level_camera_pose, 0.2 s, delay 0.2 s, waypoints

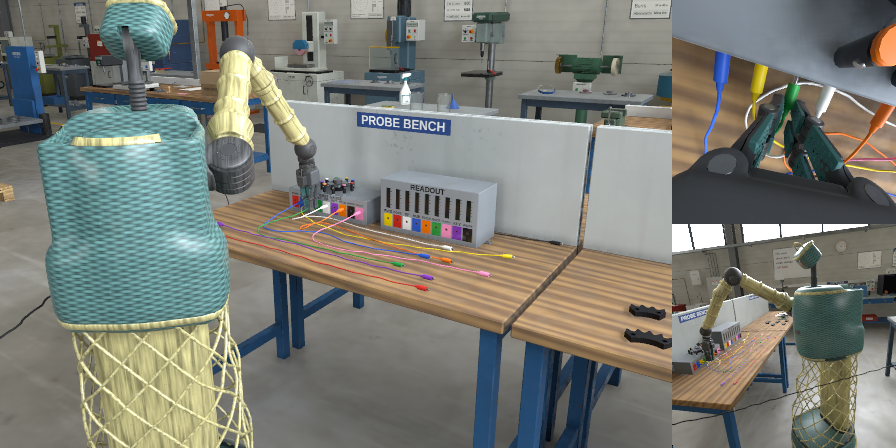R -115 711 2358, 5 100 6, 81 0 -59, 13. Base. Camera 774, -1 32 95, 100 2 0
R471678839505600506581500441013 B500500500

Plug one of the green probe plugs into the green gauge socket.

R474678842505600508581500441000 B500500501
